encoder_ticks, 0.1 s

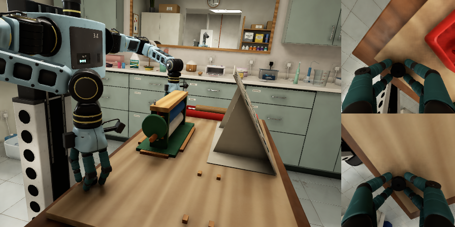R joints 81 88 -98 120 -99 75 -116, 369 -368 30, 0 0 -100, 87 -50 0, 23, tips 18 -20 131, 19 20 131, -19 20 131, -19 -20 131. L joints 83 89 -101 122 -100 75 -10, 360 365 30, 0 0 -100, 71 -70 0, 24, tips 19 20 131, 19 -20 131, -19 -20 131, -19 20 131. Torso joints 655. Base. Camera 666 -779 340, -25 93 -28, 96 28 6
2964,3044,934,3417,916,2904,729,23,18,-20,131,19,20,131,-19,20,131,-19,-20,131,2990,3061,903,3442,912,2899,1937,24,19,20,131,19,-20,131,-19,-20,131,-19,20,131,655,0,0,2048

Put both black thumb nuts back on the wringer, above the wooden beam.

2964,3042,934,3416,916,2904,729,13,18,-14,131,19,15,131,-19,14,131,-19,-15,131,2989,3060,902,3441,911,2898,1937,15,18,15,131,19,-16,131,-19,-15,131,-19,15,131,655,0,0,2048
